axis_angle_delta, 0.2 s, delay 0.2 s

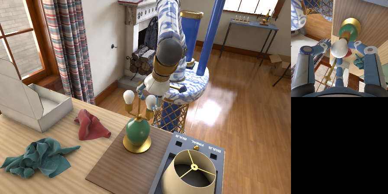R 503 23 293, -28 -25 -93, 93 -32 -20, 49, tips 0 -33 146, 28 17 146, -28 16 147. Base. Camera 1039 202 704, -76 -29 -58, -40 91 7

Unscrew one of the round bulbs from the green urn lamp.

position: -0.1 0.0 0.0; rotation: -0.03 -0.06 -1.00 2.1; gripper: 5.0; thumb: 0.0 0.0 0.0; index: 0.0 -0.1 0.0; middle: 0.1 0.0 0.0
base: 0.0 0.0 0.0
